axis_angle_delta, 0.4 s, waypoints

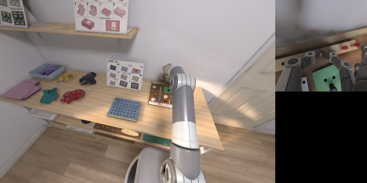R 892 0 55, 43 -21 -88, -30 -95 8, 5, tips 0 -16 175, 30 115 164, 0 12 177, -30 115 164. Base. Camera 19 174 758, 67 15 -72, 21 -98 0

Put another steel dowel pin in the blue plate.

position: -1.1 0.9 4.0; rotation: -0.02 0.01 1.00 2.5; gripper: 0.0; thumb: 0.0 0.7 -0.3; index: 0.0 -1.3 0.9; middle: 0.0 -1.3 -0.5; ring: 0.0 -1.3 0.9
base: 0.0 0.0 0.0
